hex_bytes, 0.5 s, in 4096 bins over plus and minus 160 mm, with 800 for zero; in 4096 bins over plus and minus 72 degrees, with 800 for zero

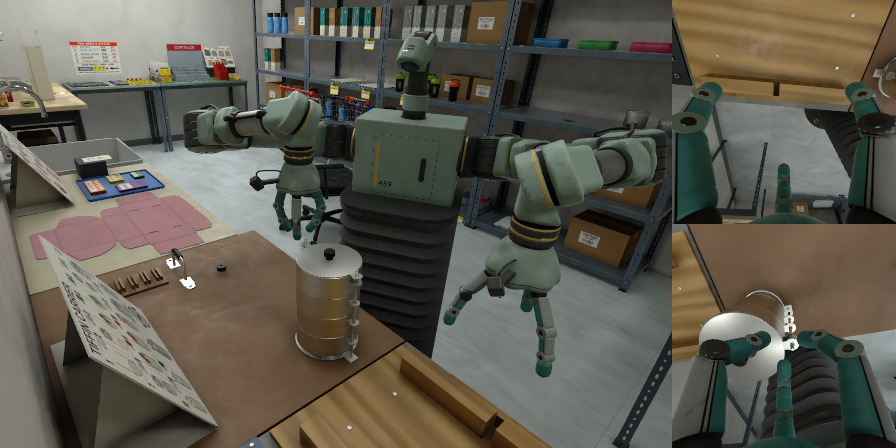R -66 383 768, 0 100 -1, 1 1 100, 35, tips 0 -26 146, 22 13 146, -22 13 146. L 269 389 470, 0 100 0, -97 0 26, 142, tips 0 81 147, 70 -40 146, -70 -41 146. Base. Camera 1499, 2 43 90, 100 -4 0

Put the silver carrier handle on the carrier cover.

CDFA919988027FA973C088008008008008008008008008008018077FF80080080000C800800800800800800800800800800800800
